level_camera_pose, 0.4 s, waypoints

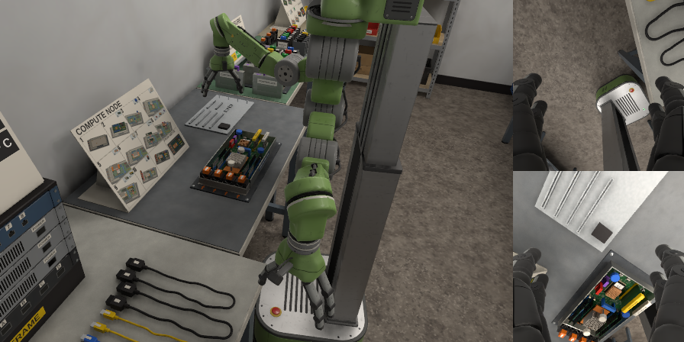R -110 684 1516, 0 100 -1, 95 1 30, 126, tips 18 -74 146, 18 74 146, -18 74 146, -18 -74 147. L 108 684 529, 0 100 0, -74 0 68, 126, tips 18 74 147, 18 -74 147, -18 -74 147, -18 74 147. Base. Camera 863, 2 58 82, 100 -4 0
R473671629500600499595501530126t500500500i500500500m500500500r500500500 L527671382500600500426500568126t500500500i500500500m500500500r500500500 B500500500

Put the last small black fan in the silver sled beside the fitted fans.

R496671658500600500600500493126
